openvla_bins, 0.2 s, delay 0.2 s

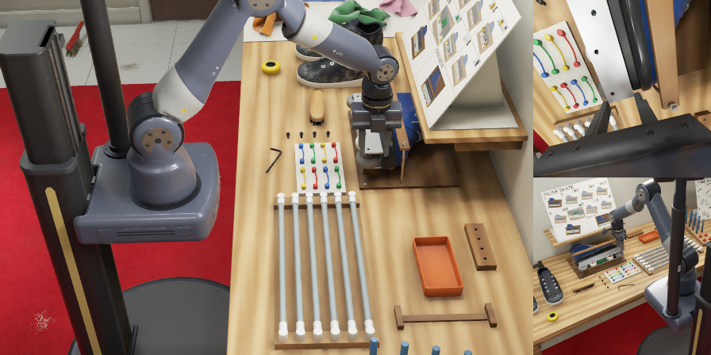R 251 -63 1711, 4 81 59, 100 -2 -3, 44. Base. Camera 1144, -4 -77 -63

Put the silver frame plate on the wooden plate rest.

124 128 128 128 130 131 75 128 128 128
